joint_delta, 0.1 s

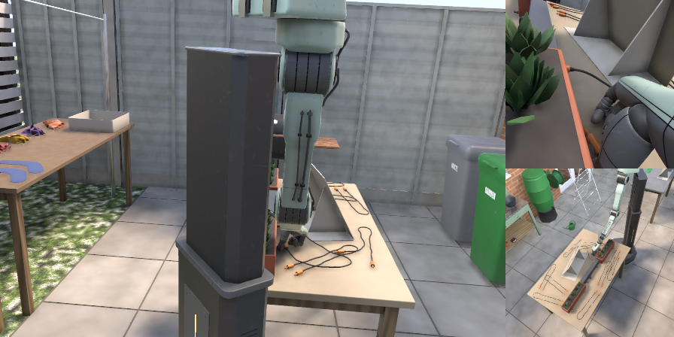R joints -52 15 55 -17 -32 51, 444 474 -2, -9 27 -96, 95 32 0, 22, tips 22 27 129, 23 85 130, 8 53 89, -13 48 80. Torso joints 831. Base. Camera -527 -732 803, 52 80 -30, 84 -53 5

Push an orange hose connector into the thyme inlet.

R478506493391457673500t500500500i500500500m500500499r500500500 B500500500
